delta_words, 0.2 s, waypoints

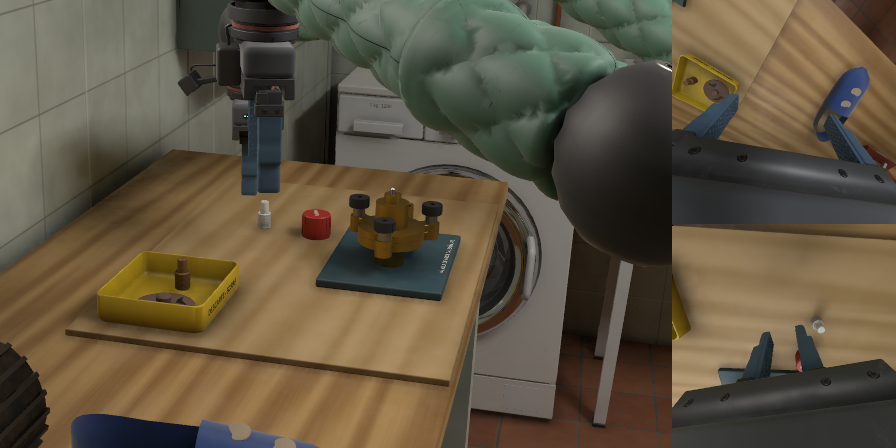R -102 459 1470, -1 100 0, -6 0 100, 30. L -59 305 1046, 0 100 0, 14 0 -99, 110. Camera 553, 1 33 94, 100 -4 0

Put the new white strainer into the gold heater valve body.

R right 15 down 3 away 43 cw 1 L right 0
